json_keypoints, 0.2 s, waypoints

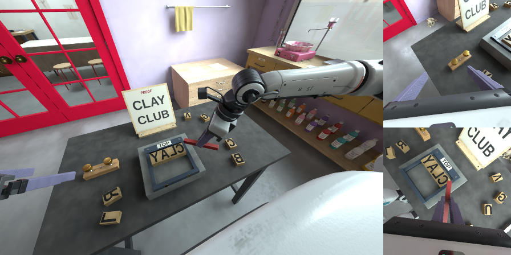R 409 -197 119, 27 26 -93, 71 -71 1, 15. L 490 284 122, 50 -29 -82, -50 -86 0, 128. Base. Camera 144 -35 495, 65 -30 -70, -42 -91 0
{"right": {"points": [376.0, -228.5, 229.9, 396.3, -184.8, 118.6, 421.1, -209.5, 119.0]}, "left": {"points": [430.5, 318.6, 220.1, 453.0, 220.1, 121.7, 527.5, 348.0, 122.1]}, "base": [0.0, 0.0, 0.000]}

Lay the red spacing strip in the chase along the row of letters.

{"right": {"points": [395.6, -158.3, 235.5, 388.6, -104.1, 127.8, 417.2, -108.8, 127.4]}, "base": [-0.1, 0.1, 0.000]}
